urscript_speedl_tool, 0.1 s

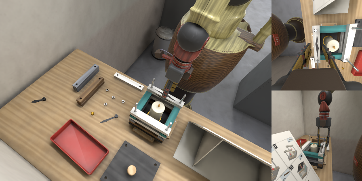R 180 544 362, 0 100 0, -52 0 -85, 44. Base. Camera 695, 7 83 55, 100 -8 0

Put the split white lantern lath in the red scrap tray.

speedl(in_tool([-0.004, 0.003, 0.073, 0.01, 0.00, -0.09]), a=5)
rq_move(170)
set_base([0.000, 0.000, 0.00])
